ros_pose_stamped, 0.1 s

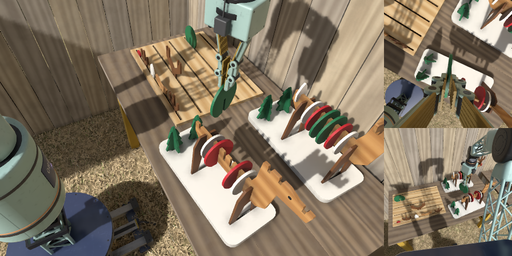R 702 -215 379, 1 2 -100, 39 -92 -1, 7. Base. Camera 336 -698 875, 31 57 -76, 89 -46 1
pose: {position: {x: 0.7019, y: -0.2145, z: 0.3791}, orientation: {x: -0.980, y: -0.197, z: -0.006, w: 0.008}}
gripper: {position: 0.0070}
base: {forward: 0.0000, left: 0.0000, turn_left: 0.000}

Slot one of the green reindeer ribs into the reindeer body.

pose: {position: {x: 0.6841, y: -0.2661, z: 0.3921}, orientation: {x: -0.991, y: -0.133, z: 0.002, w: 0.003}}
gripper: {position: 0.0002}
